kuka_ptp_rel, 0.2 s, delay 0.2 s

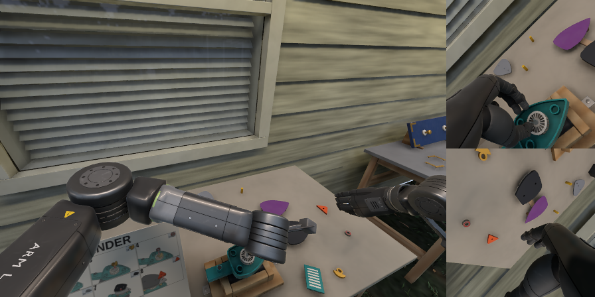R joints 80 83 -78 109 72 -50 -81, 510 -453 206, 74 -49 -47, 16 80 -58, 96, tips 15 -12 123, 21 106 124, 4 106 125, -13 107 122, -28 104 102. L joints 96 2 -99 106 56 -97 115, 409 -75 147, 2 0 -100, -98 -19 -2, 19, tips 15 -30 124, 24 -63 125, 7 -64 125, -10 -41 66, -21 -39 60. Torso joints 294. Base. Camera 104 -4 614, 89 -1 -46, -1 -100 0

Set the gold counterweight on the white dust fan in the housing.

R: PTP_REL {A1 -1.19, A2 -1.58, A3 3.27, A4 -3.31, A5 9.17, A6 -7.11, A7 3.42}
L: GRIP(19.3)
